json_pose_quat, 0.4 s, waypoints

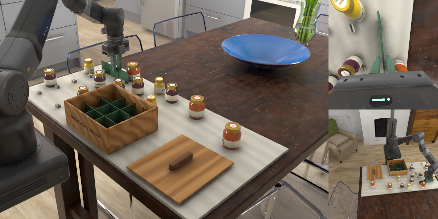R 652 317 62, 0 0 -100, 100 2 0, 17. Base. Camera -188 -888 697, 59 63 -50, 74 -67 2
{"arm": {"position": [0.652, 0.317, 0.062], "rotation": [0.001, 0.698, 0.716, -0.001], "gripper": 0.017}, "base": [0.000, 0.000, 0.000]}

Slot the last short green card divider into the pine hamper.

{"arm": {"position": [0.651, 0.316, 0.056], "gripper": 0.000}}
